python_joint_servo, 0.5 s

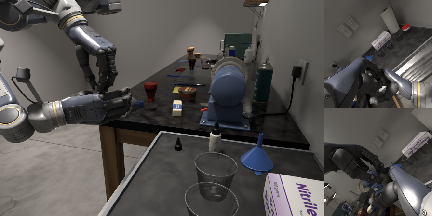R joints -86 71 126 97 47 -73 -36, 472 122 179, 23 97 8, 97 -23 7, 61, tips 15 9 125, 21 85 125, 4 85 125, -12 85 122, -28 88 109. L joints 34 100 -87 115 62 -79 78, 460 68 208, 3 1 -100, -99 13 -3, 8, tips 13 -35 124, 23 -58 125, 6 -58 126, -10 -42 56, -22 -42 51. Torso joints 645. Camera 754 -383 342, -27 90 -35, 96 29 0
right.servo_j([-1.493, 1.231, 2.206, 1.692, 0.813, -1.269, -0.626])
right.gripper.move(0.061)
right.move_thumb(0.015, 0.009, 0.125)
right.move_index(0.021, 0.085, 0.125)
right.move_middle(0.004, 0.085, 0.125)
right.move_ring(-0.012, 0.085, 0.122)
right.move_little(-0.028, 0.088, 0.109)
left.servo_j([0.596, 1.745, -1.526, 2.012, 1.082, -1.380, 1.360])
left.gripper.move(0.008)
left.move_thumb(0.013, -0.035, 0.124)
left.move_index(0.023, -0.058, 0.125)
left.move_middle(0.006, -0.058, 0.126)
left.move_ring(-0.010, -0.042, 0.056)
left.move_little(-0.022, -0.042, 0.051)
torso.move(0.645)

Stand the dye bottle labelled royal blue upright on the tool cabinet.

right.servo_j([-1.439, 1.117, 2.263, 1.824, 0.859, -1.479, -0.488])
right.move_thumb(0.015, 0.009, 0.124)
left.servo_j([0.598, 1.745, -1.526, 2.007, 1.084, -1.377, 1.354])
left.gripper.move(0.000)
left.move_thumb(0.016, -0.051, 0.118)
left.move_index(0.023, -0.051, 0.122)
left.move_middle(0.006, -0.049, 0.121)
left.move_ring(-0.010, -0.041, 0.057)
